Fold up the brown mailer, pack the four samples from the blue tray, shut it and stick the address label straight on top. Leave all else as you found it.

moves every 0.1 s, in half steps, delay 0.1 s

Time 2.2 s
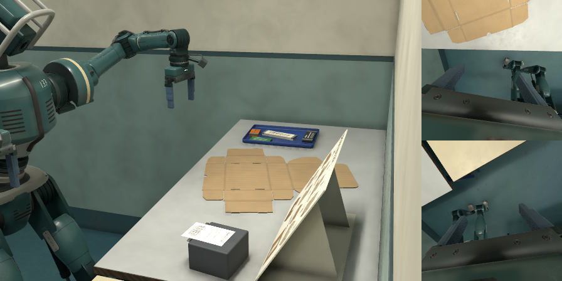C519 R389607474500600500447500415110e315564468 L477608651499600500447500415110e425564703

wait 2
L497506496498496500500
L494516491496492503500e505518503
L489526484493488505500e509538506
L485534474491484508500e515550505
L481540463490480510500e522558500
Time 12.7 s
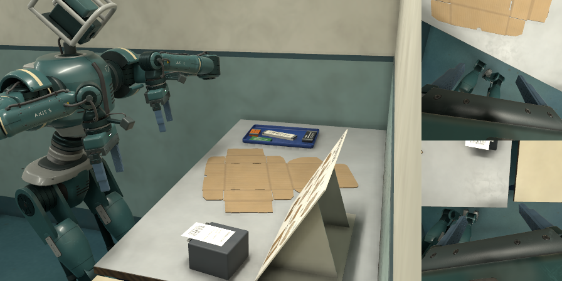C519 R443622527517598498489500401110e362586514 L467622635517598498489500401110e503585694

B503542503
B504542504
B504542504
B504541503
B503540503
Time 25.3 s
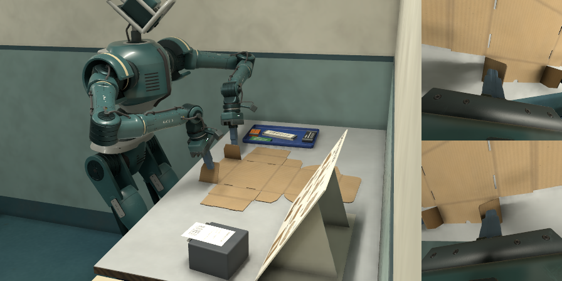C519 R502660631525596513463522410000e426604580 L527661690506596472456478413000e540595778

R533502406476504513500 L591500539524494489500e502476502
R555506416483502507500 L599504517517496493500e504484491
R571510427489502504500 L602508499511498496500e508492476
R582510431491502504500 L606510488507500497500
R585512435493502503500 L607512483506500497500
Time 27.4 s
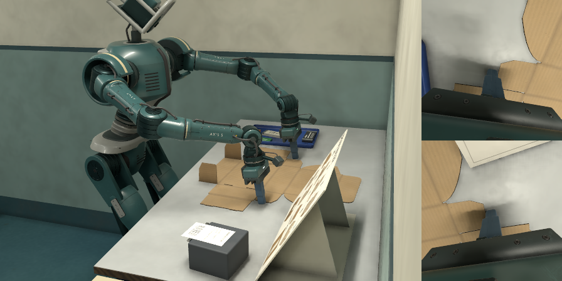C519 R542674593516598492459499409000e459607595 L583675685516598493459500409000e543599754

L497480493498500500500
L496470491487504505500
L496468489474506511500
L493472487466506515500
L493474485464506515500
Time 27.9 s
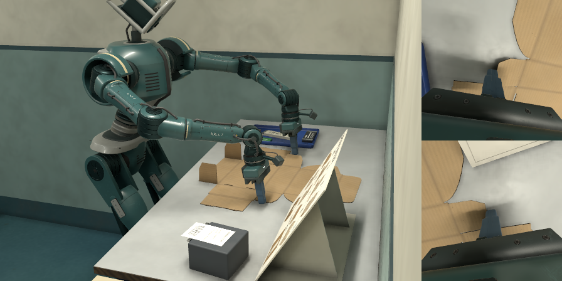C519 R542674594516598492459499409000e459607595 L582670683511598482457488410000e543598757

L490474482464508515500
L490476478462508515500
L489480474462508515500
L486486472466506515500
R503502506502500500500 L485496466474504511500
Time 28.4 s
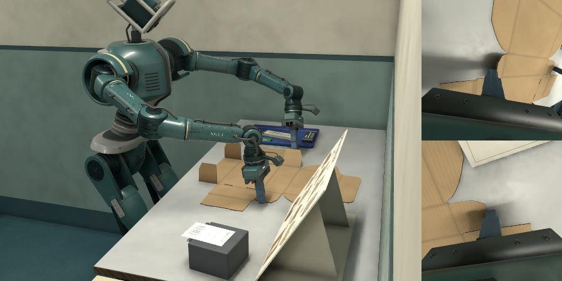C519 R542674594516598492459499409000e459607595 L580663679495588452456456422000e541602766

L483506463485502507500e500510488
R503502506 L479512453498502500500
L478506449509498496500
L478508447515496493500
L478516449519496492500
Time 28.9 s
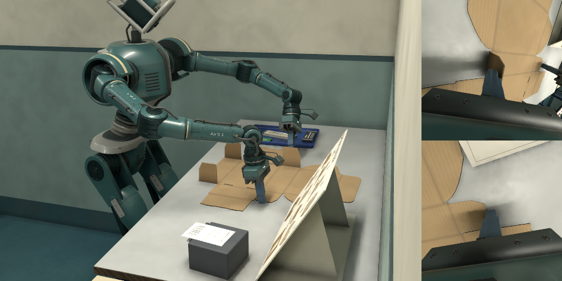C519 R542674594516598492459499409000e459607595 L575664668493586449456451424000e541604762

L481526457519496492500
L483534463515498493500
L486536470511498496500
L490534478509498496500
L495526487
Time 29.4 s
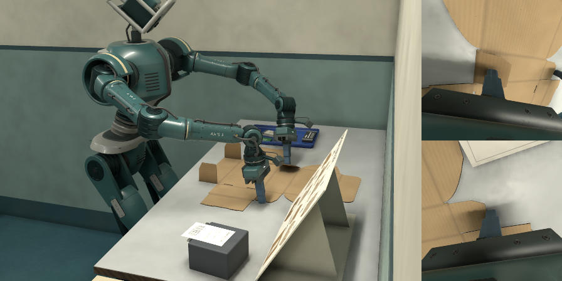C519 R542674594516598492459499409000e459607595 L570671658500592461456465417000e541604748

L497520494
L500514500
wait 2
R503502506
R503500507
R503490507
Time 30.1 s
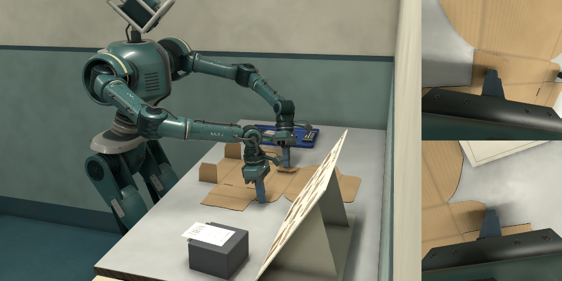C519 R542674594516598492459499409000e459607595 L570673657501592462456466417000e541605745

R503480507504500499500
R506472509515498493500
R507472513526494489500
R507472515532492486500
R507472517536492485500
